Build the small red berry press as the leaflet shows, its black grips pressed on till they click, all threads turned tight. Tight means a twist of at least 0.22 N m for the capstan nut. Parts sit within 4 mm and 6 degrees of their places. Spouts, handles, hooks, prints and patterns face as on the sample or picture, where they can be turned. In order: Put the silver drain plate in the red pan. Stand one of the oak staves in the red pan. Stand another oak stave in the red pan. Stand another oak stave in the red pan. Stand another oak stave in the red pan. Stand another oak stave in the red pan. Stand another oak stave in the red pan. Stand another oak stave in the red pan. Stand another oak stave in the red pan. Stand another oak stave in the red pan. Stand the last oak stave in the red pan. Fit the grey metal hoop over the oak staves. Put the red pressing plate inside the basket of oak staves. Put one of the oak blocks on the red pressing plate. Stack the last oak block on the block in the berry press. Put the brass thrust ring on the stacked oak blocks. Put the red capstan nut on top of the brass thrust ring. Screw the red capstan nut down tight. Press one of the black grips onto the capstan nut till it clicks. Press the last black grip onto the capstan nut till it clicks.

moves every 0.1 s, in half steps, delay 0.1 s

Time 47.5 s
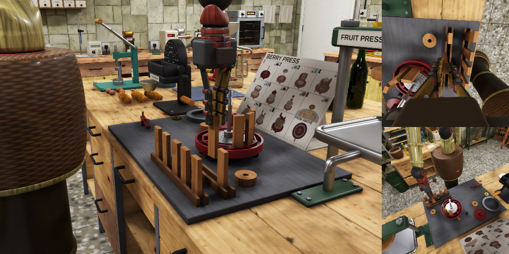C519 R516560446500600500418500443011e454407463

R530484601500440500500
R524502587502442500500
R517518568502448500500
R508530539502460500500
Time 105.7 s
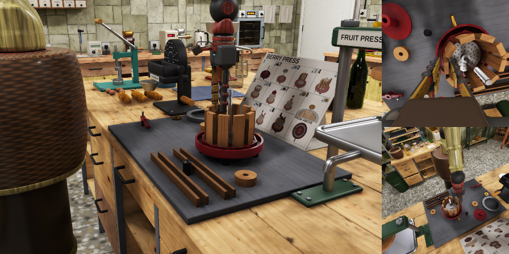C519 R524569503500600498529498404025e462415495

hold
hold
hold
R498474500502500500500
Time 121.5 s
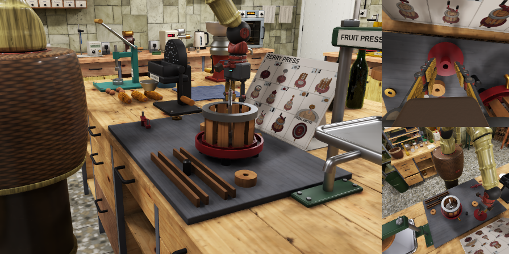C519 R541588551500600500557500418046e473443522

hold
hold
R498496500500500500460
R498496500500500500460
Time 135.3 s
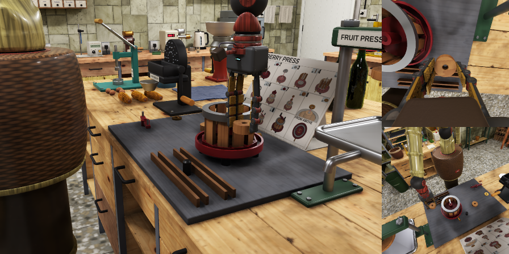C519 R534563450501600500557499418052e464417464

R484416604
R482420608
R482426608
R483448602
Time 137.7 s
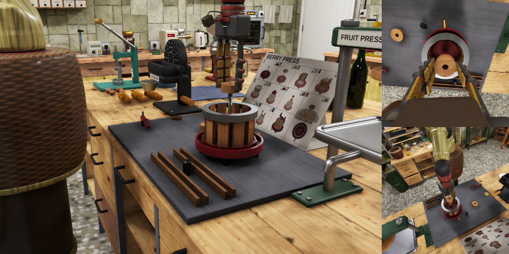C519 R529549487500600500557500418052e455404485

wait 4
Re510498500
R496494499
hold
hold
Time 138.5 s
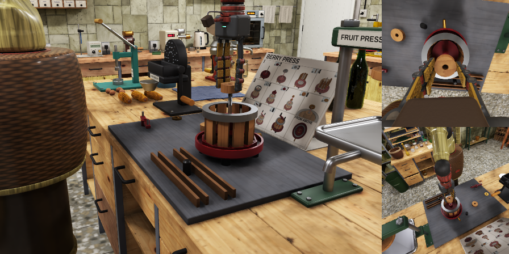C519 R529548487500600500557500418052e455404485

R496498501
R496500501
R496512501
R496528501
R496548501
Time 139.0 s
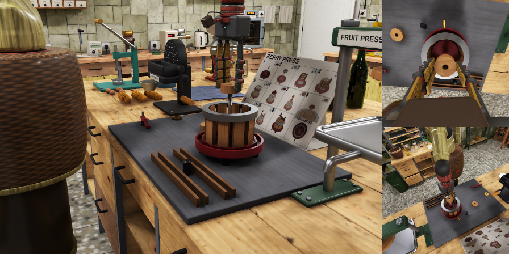C519 R529549487500600500557500418052e456404485

R496560501
R496556501
R496542501
R496526501
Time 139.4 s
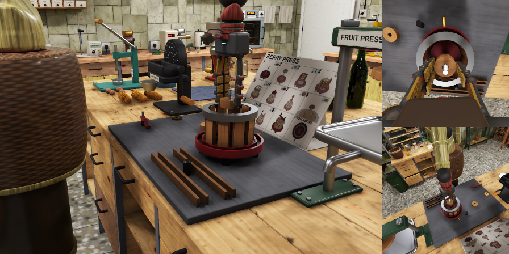C519 R529561487500600500557500418051e461411485

R494514501500500500513
hold
hold
hold
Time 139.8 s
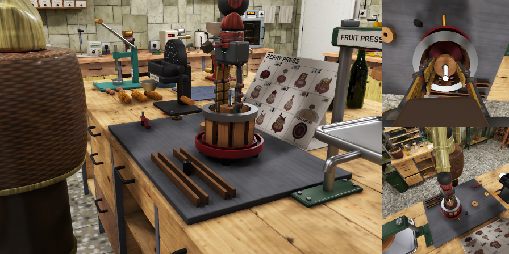C519 R529565487500600500557500418051e463413485

R496498501
hold
hold
hold
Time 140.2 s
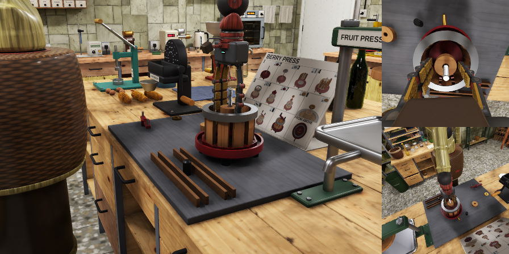C519 R528565487500600500557500418065e463414485

hold
R496476501
R497456505500500500504
R500446516
R503454534
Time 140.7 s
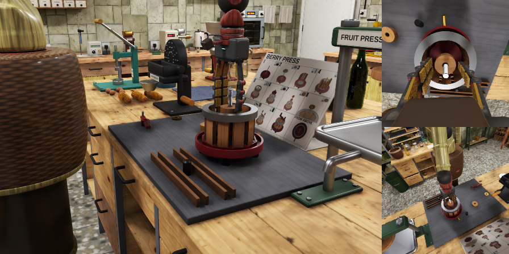C519 R529562487500600500557500418065e461411485

R512472563
R518492588
R507508608
R492514617
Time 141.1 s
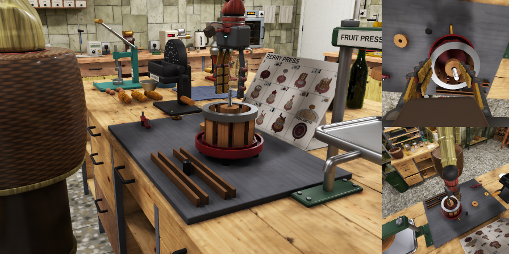C519 R531556498500600500557500418069e460409491

R469516616
R452520611
R441526604
R442536600
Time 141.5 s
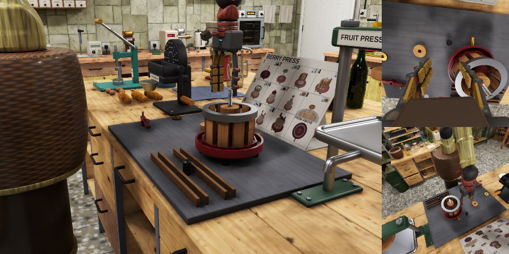C519 R527560522500600499557500418069e459412504

R449558587
R459580573
R471596547
R484598525
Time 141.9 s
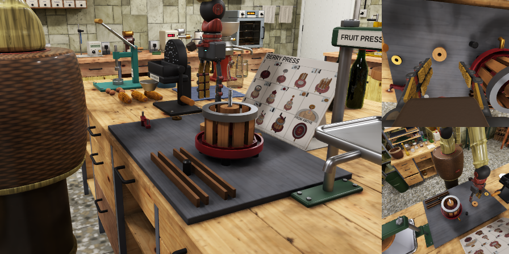C519 R516574542500600499557499418069e461422518

R491578505
R496550499
R499518496502500498500
R497504496
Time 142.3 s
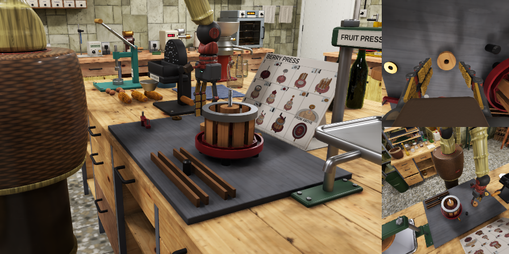C519 R515588544499600500557500418069e464430521

hold
hold
hold
hold
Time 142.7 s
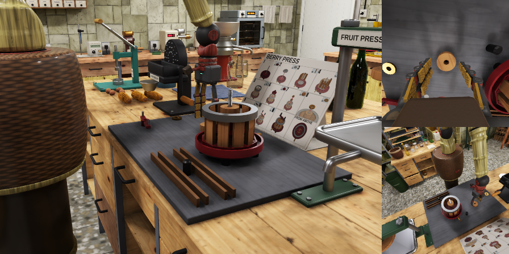C519 R515589544500600500557500418069e464430521

R500498498
R501498496
hold
hold
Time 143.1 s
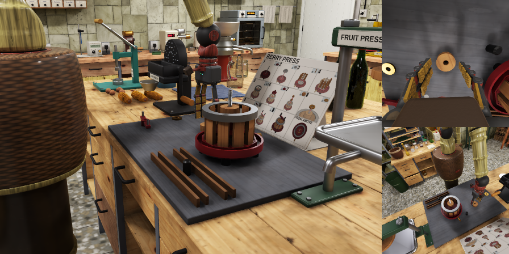C519 R515589544500600500557500418069e465430521

hold
R498504498
R498514498
R498522498
R500524500
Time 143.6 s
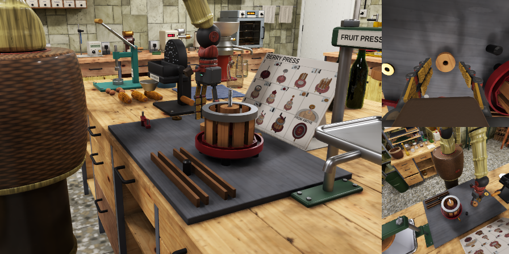C519 R515591543500600500557500418069e466433521

R500522500
R498518498
R498508498
hold
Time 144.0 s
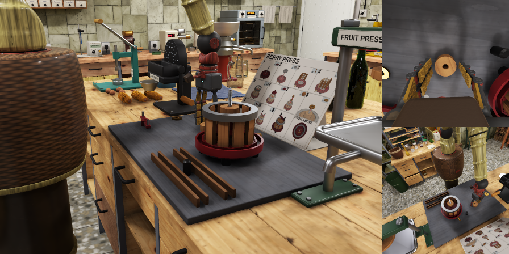C519 R516596544500600500557500418069e467436522

hold
R498496498500500500460
R498498498500500500460
R498498500500500500460
hold
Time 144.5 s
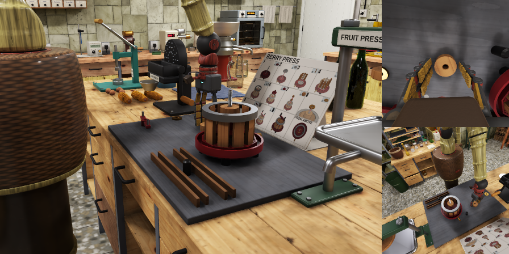C519 R515596544500600500557500418069e467436522

R500496500500500500460
R500496498500500500460
R498496498500500500460
R498496498500500500490
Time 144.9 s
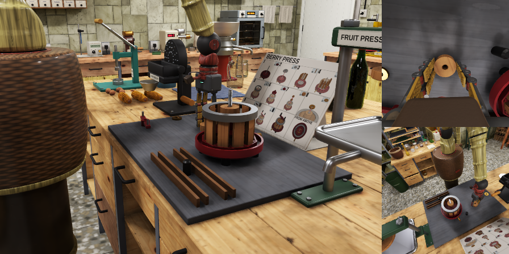C519 R516596544500600500557500418052e467436522

R498496498502500500490
R500496498502500500490
hold
hold
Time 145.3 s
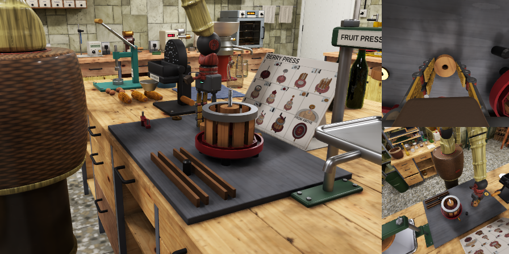C519 R515596544500600500557500418051e467436521

hold
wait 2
R498480498
R499458496
R504424483
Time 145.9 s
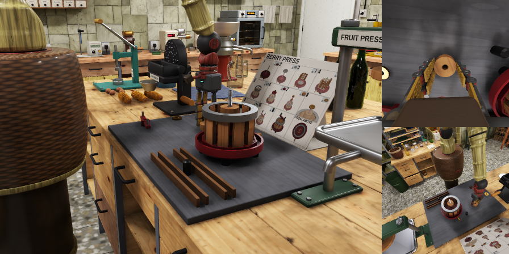C519 R516594544500600500557500418051e467435521

R506402463
R513394437
R518400418
R522406408
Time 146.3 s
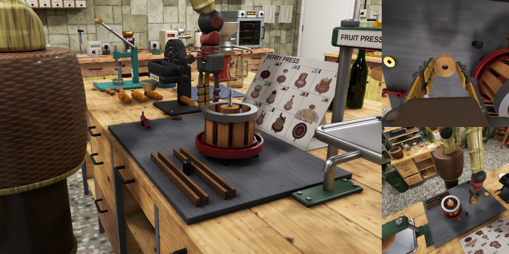C519 R517576535500600501557501418051e462422514

R524408403498500500500
R524410403
R522410404
R522410404
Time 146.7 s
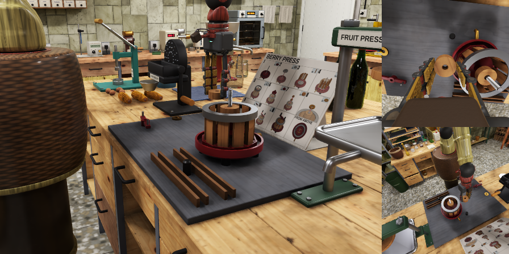C519 R522558516500600501557501418051e457409501

R522410406
R521418412
R518432420
R516466431
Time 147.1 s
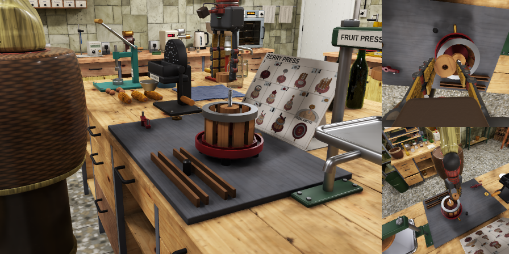C519 R526542497500600501557501418051e451400490

R512502444
R505530465
R502534486
R498522498
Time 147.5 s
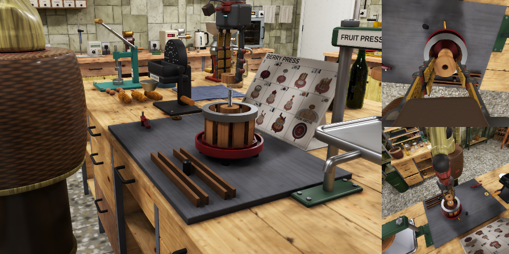C519 R529543487500600500557501418051e452401484

R496506503
hold
hold
hold
